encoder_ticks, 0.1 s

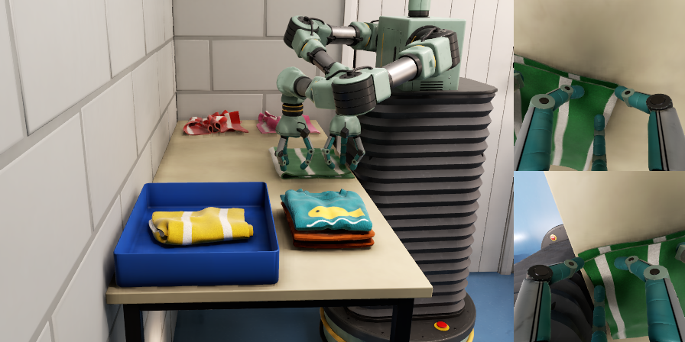R joints 97 -20 -113 101 -110 75 -36, 280 168 40, 0 0 -100, 70 -71 0, 52, tips 0 -34 147, 30 17 147, -30 17 147. L joints 75 39 -88 114 -138 107 85, 435 166 41, 0 0 -100, 72 70 0, 53, tips 0 34 146, 30 -17 147, -30 -17 147. Torso joints 328. Base. Camera 685 1628 506, -10 -94 -31, -100 10 1
3151,1818,758,3200,800,2902,1642,52,0,-34,147,30,17,147,-30,17,147,2901,2496,1050,3351,480,3265,3020,53,0,34,146,30,-17,147,-30,-17,147,328,0,0,2048

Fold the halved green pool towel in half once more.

3134,1816,741,3195,785,2891,1651,52,0,-35,147,30,17,147,-30,17,147,2883,2493,1045,3343,467,3250,3024,53,0,35,147,30,-17,147,-30,-17,147,328,0,0,2048
